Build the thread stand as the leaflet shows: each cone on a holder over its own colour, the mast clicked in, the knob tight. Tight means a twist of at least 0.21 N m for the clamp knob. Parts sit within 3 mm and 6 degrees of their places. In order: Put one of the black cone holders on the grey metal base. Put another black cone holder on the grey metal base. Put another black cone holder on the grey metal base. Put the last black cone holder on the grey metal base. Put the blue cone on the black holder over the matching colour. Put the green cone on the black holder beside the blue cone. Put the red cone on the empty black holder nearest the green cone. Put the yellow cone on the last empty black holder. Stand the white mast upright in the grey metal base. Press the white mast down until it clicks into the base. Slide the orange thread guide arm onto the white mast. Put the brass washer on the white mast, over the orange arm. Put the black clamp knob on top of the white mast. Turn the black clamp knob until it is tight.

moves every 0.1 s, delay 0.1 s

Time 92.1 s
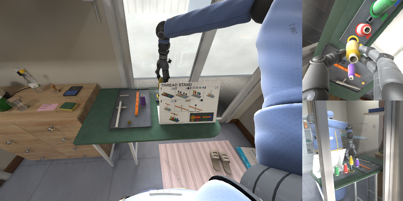C543 R522606436500600500555500417033t500472676i515527678m485527678e601490366

hold
hold
R499498499
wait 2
R500506499
R501515500499500500500
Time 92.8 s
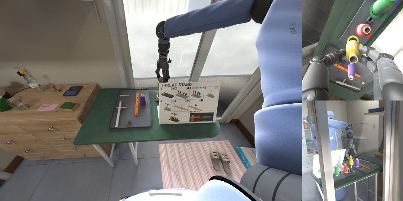C543 R522607436500600500555500417033t500472676i515527678m485527678e601491366

R501523500
R500526499
R499527498
R499526498
R499520498
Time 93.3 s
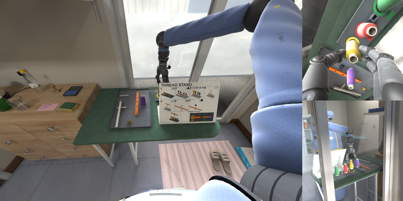C543 R522622436500600499555499417033t500472676i515527678m485527678e601499370

R500513498e497508504
R500505499
R499500499
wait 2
Rt500510498i500491498m500493498
Rt500496503i500506502m500507502
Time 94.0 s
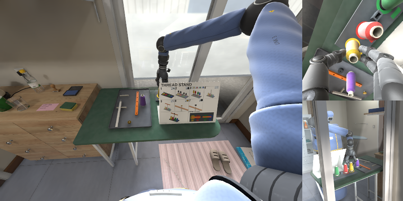C543 R523626436500600499555499417033t500472676i515527678m485527678e601501370

Rt500465507i500531506m500529506
Rt500445503i500553503m500557502
Rt500446497i500545500m500549500
Rt500467493i500530495m500535494
Rt500486495i500519494m500515495
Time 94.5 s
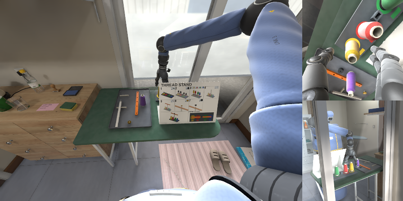C543 R523626436500600499555499417138t500417680i515575683m485580682e601501370

Rt500496498m500508497
Rt500498500
Rt500498499
R495497497500498500500t500508500i500491500m500491500
R487493495500496500500t500512499i500487500m500488500
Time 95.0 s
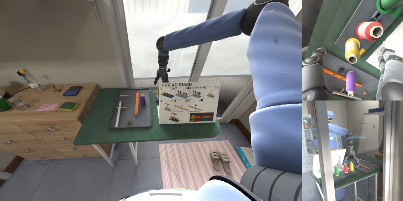C543 R522626436500600499555499417152t500409677i515590678m485590678e600500370

R480490493500494500500t500511500i500488500m500489500
R476488492500492500500t500509499i500489499m500490499
R475488491500491500500t500507500i500488500m500489500
R476488491501492500500t500506500i500488500m500489500
R476489491501492500500t500506500i500487500m500488500
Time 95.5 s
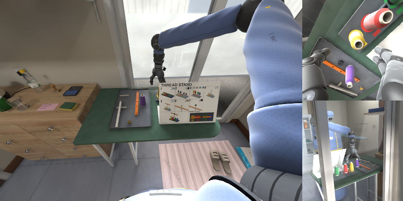C543 R512621433500600499566499425122t500425677i515569678m485571678e593497371

R475490491500491500500t500507500i500488500m500489500
R473492491500491500500t500508500i500488500m500489500e478493503
R473493491500491500500t500508500i500488500m500488500e478494503
R473494491500491500500t500509500i500488497m500488500
R474496491500491500500t500509499i500488491m500488496
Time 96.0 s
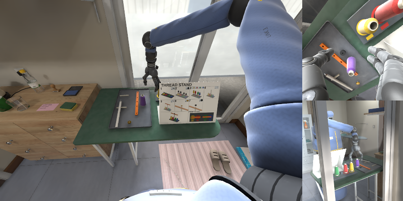C543 R498617428501600500577499437094t500436677i515551678m485554678e583493372

R474496491500491500500t500509500i500487485m500488490
R474497491500491500500t500509500i500488486m500488485
R473497490500491500500t500510499i500489491m500489486
R473497490500491500500t500512492i500490496m500489491
R473497491500491501500t500512487i500492498m500490496
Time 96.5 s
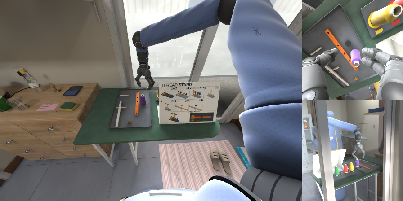C543 R484616424501600500587499451060t500451676i515531661m485534662e572491373

R473498491500491501500t500512484i500495499m500494499e479499502
R474499491500490500500t500511489m500495500
R473499490500490500500t500509494i500499500
R473500490500491500500t500507498
R474501491501491501500t500505500
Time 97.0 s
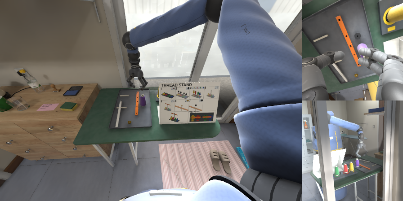C543 R470616419501600499594499467034t500469658i515525660m485525660e561490373

R474503491501491501500t500495502i500499500m500499500
R474505490500491500500t500503500
R474506491500491500500t500503500
R474506491500492500500
R476508491500492500500m500501500
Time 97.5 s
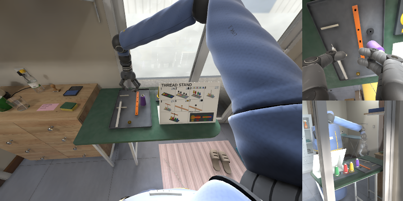C543 R457619415500600500599499483029t500473659i515524660m485524660e549492374

R476510491500492501500i500501500e477506501
R478513492501492501500e479508501
R479515492501493500500
R481518493500494500500
R482519494500494501500
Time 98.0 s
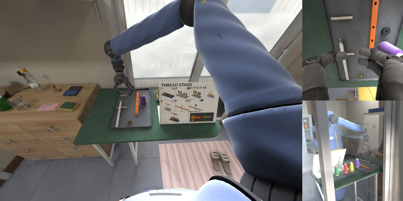C543 R445626411501600500600499497029t500474659i515525660m485525660e538495374

R484521494500494501500
R484520494501494500500
R484519494501495500500
R485517494500495500500
R490512495
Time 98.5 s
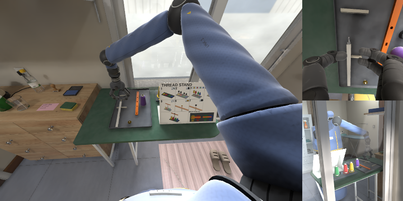C543 R437637408500600500600500508029t500474659i515525660m485525660e529503375

R495506497
R499500499501499501500
hold
R499498499500500500500
hold
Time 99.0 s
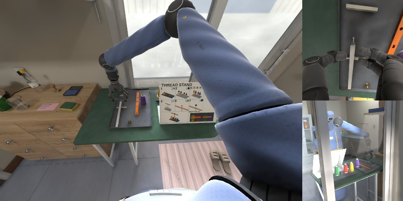C543 R435640408500600500599500511029t500474659i515525660m485525660e528504375

hold
R500499499
hold
R500499499
R500499499
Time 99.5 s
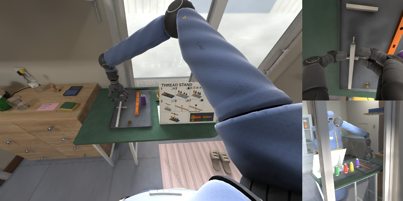C543 R435640408500600500599500510029t500474659i515525660m485525660e528504375

hold
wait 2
R499505499
R499511499
R499516498
R499517498
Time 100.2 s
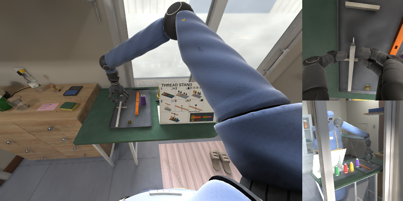C543 R435644408500600500599500510029t500474659i515525660m485525660e527507376

R499515498
R499510499
R500504499
hold
hold
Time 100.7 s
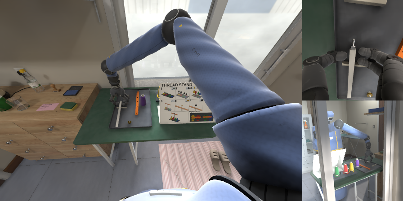C543 R435650408500600500599500510029t500474659i515525660m485525660e527510377

Rt500504500i500496500m500496500
Rt500505500i500495500m500495500
Rm500495500
Rt500503500i500495500m500495500
Rt500503500i500495500m500495500
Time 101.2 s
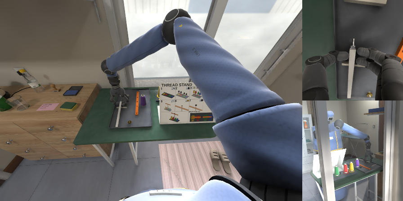C543 R435650408500600500599500510019t500479659i515520660m485520660e527510377

Ri500495500m500495500
R499499499t500504500i500495500m500495500
Rt500499499i500500501m500499499
Rt500501498i500499499m500499499
Rt500504497i500497498m500497498
R499498499t500506497m500496498
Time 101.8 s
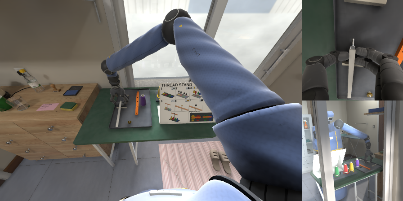C543 R435650408500600500599500510014t500480658i515516660m485516660e527510377

R499494499i500496498m500496498
R500489498t500506498i500495498m500495498
R500483497
R500478495m500494498
R500475494e501484495
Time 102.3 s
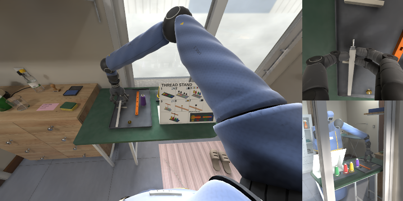C543 R435645407500600500599500510012t500482658i515515660m485516660e528506376

R500476494
R500478494
R500482494
R499488496
R499495498
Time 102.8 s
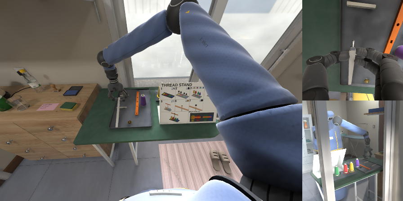C543 R435634404500600500599500510011t500481659i515515659m485515661e530499374

hold
hold
hold
hold
hold
hold
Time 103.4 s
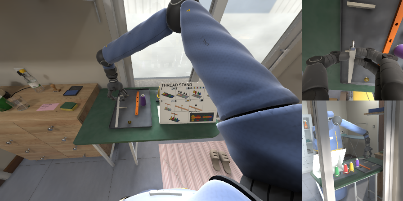C543 R435634404500600500599500510011t500481659i515515660m485515660e530499374

R498499499t500512493i500491495m500490494
Rt500520487i500484491m500483489
Rt500525482i500479487m500479486
R500497499i500480488
R500492499t500525483i500479488m500478487
R499487498
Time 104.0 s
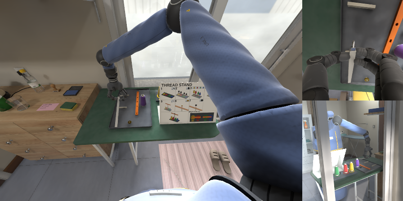C543 R435633404500600500599500510009t500483658i515514659m485514659e530498373

R499484498
R500485499
R500490499
hold
hold
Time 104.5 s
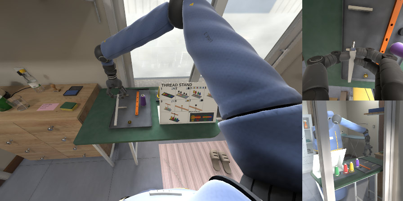C543 R435628404500600500599500510009t500483658i515514659m485514660e531495372

hold
R502487500
R507475501502500500500
R520468504506501499500
R534467506510503498500
R543469509512503498500e533470489
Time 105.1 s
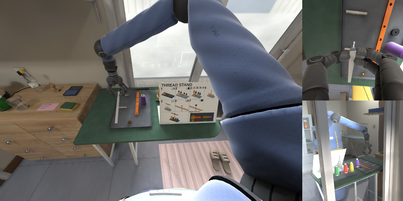C543 R441618406501600506600499509009t500483658i515514659m485514660e539486369

R547471510514503498500e535471488
R547474511514504498500e534473487
R547474511514504498500
R547473510514503498500
R547473510514503498500
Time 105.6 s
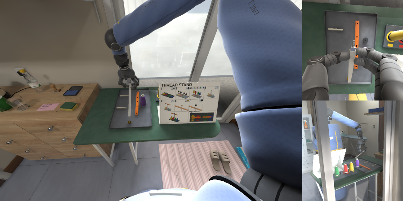C543 R467604413504595532600495502009t500483658i515514659m485514660e559470362

R547474510514503499500
R547474510514503499500e543497494
R547474510514503499500m500477485e543501494
R548475511514503498500e538496490
R547474511515502498500e535491485
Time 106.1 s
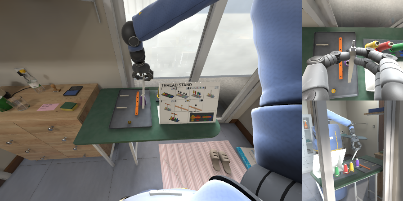C543 R492590420506583555600495496009t500483658i515514659m485514660e581465356

R546473511515502499500e535491484
R547474510515502499500e536494484
R548475511515502499500e537497484
R547475511514502499500e538500484
R547474511514502499500e540502484
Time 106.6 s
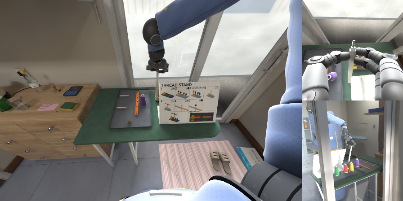C543 R518576428509565575600496492009t500483658i515514659m485514660e601461346

R547475511515502499500e541505484
R547474511515501499500e543509483
R548474511515501499500e546513482
R547476511515501499500e549520484
R542490509514501499500e553540494
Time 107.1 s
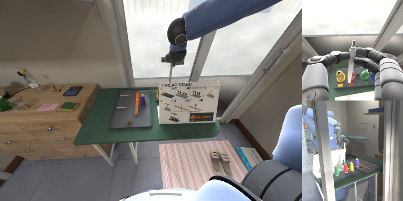C543 R544563435511543590599498489009t500483658i515514659m485514660e625466337

R535504508512501499500e554559504
R521521505507501500500e538557512
R507533502
R497537498e505537520
R496536497e507541519
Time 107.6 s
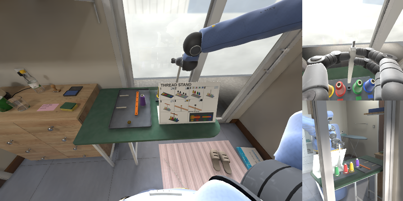C543 R556571439512531594599499488009t500483658i515514659m485514660e638489343

R499529497501500500500e510536512
R500516498e510526505
R499506498e509517501
hold
hold
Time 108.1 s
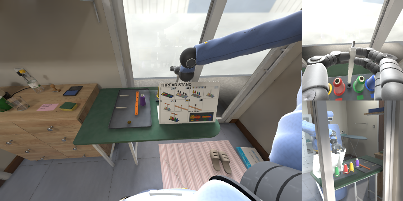C543 R557582439512530595599499488009t500483658i515514659m485514660e640499347

hold
Rt500524484i500478486
hold
hold
R497497497
hold
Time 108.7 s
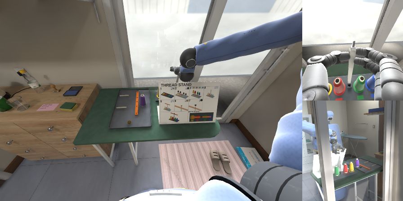C543 R557582439512530595599499488009t500483658i515514659m485514660e640499347

hold
hold
R498499498498501499500
R499499497497503498500
R498501497497503499500
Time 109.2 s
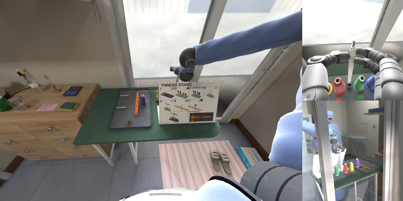C543 R556582438513532594599498487009t500483658i515514659m485514660e637497349

R498504498
hold
hold
R499498498500500499500
hold
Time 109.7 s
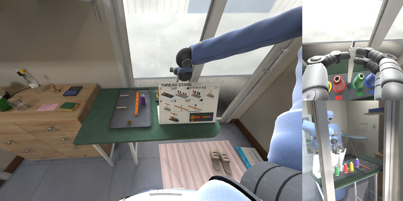C543 R557584438515533593599497485009t500483658i515514659m485514660e635496350

R497498498
R497498497500501500500
R497498497499502500500
hold
R499498498500501500500
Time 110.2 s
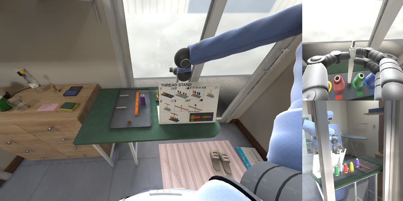C543 R556584438517534593599497484009t500483658i515514659m485514660e632495351

R500498498
hold
hold
R498501499
R498505499
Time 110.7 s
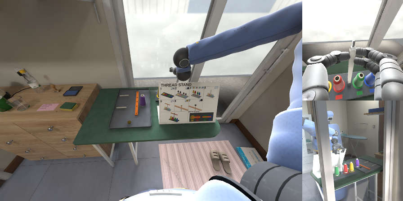C543 R556584438517534592598497483009t500483658i515514659m485514660e632495352

R499506499
R499506498
hold
hold
hold
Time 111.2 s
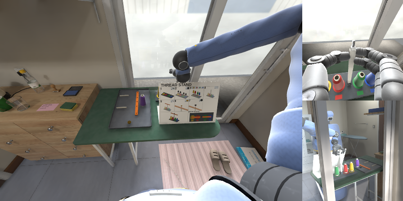C543 R556587438517534592598497483009t500483658i515514659m485514660e631496353

R499503498
R500507498500499500500
R500509499
R500507498500498500500
R499504498
hold
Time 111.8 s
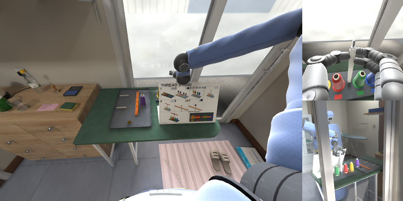C543 R557591438515534593599497485009t500483658i515514659m485514659e635501352

hold
Rt500519489i500483490m500482489
Rt500507497i500493497m500493497
Rt500499500i500501500m500501500
Rt500498500i500502500m500502500
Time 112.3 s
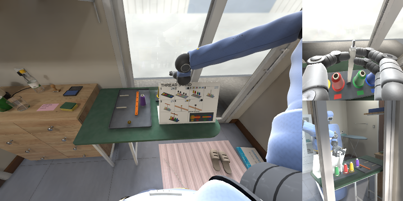C543 R557591438515534593599497485010t500482659i515515660m485514660e635501352

Rt500497499i500503499m500504500
Rt500496499i500503499m500504500
Rt500489500i500511499m500512500
Rt500491500i500510500
Rt500495500
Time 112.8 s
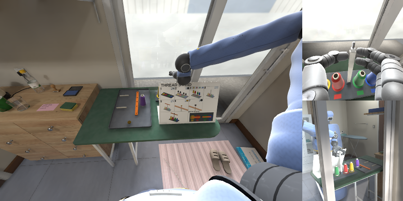C543 R557591438515534593599497485026t500474658i515523659m485522660e635501352

Rt500499500
hold
hold
R498497496
R497491490
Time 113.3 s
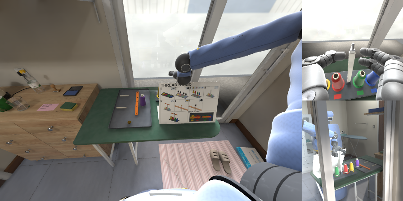C543 R557591438515534593599497485034t500471658i515528660m485527660e635501352

R496484483500501501500e496486497
R495478480497502505500e494474490
R494477481494504509500e498470484
R496482490491507514500e511481481
R497490498488509517500e522497482
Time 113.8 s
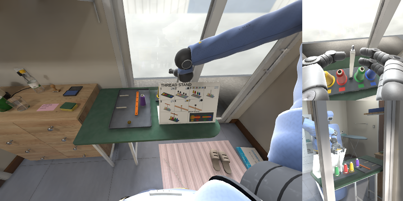C543 R555583430515541590598505481034t500471658i515528660m485527660e634488347

R498493503486510519500e523504484
R498493504486510519500e520504485
R497492503486511518500
R497493502486512517500
R497492503486513516500
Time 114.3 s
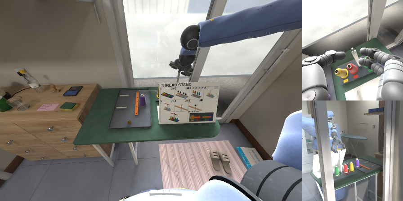C543 R554581432513566574586530458034t500471658i515528660m485527660e640488341

R498493503486514515500
R499493503486515514500
R499494504486515514500
R498494504486516513500e495500504
R498494503486517512500e488491504
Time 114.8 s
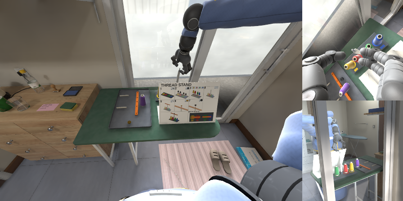C543 R554579434509586550561535429034t500471658i515528660m485527660e639487342

R498493503486517510500e483485504
R498493504485517509500e484491507
R498494504485518509500e481494511
R499496504485518507500e478489510
R499495504485518506500e473486510
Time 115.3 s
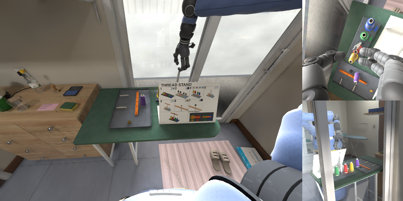C543 R553577435504597523528521406034t500471658i515528660m485528660e629480345

R498494503486518505500e471486510
R499495502488514504500e476493510
R500496501491510502500
R500498500
R499498500499502500500
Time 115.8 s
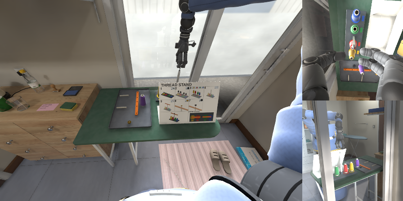C543 R553575437500600500501500400034t500471658i515528660m485528660e619476349

R499498498
hold
R500500498
R503507498500499500500
R507518497
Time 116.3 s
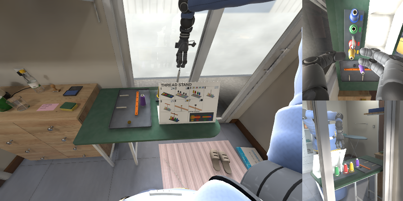C543 R553575436500600500501500400034t500471658i515528660m485528660e619477349

R506533497
R503546498e509524510
R500551498e506525512
R499548498e506525512
R499536498
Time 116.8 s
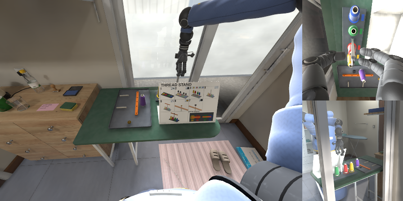C543 R555597436500600499501499400034t500471658i515528660m485528660e623488354

R500524498
R499515498
R499510498
R500512498
R501516499
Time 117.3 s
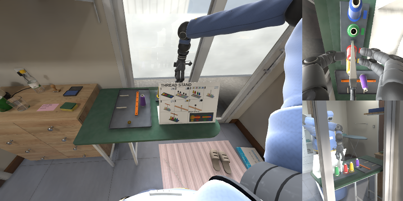C543 R555607436500600500501500400034t500471658i515528660m485528660e624492356

hold
R501515499
hold
hold
R501511497
R501506497
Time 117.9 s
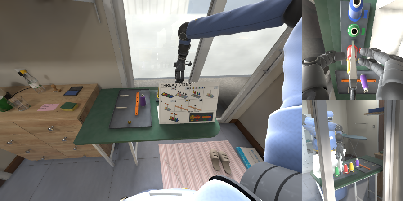C542 R555608437499600501501501400034t500471658i515528660m485528660e624493357

R500501497
R500498497t500506500i500496500m500496500
R500497497m500495500
Ri500496500
R499498498t500503500i500496500m500495500
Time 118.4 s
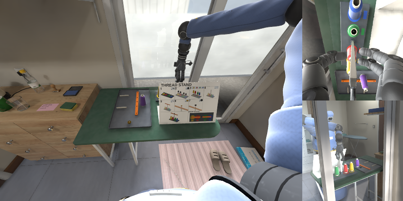C543 R556607436500600500501500400026t500476658i515525660m485524660e624492355

Ri500496500m500495500
Rt500502500i500496500
Rt500503500i500496500m500495500
Rt500503500i500496500m500495500
Rt500503500i500496500m500495500
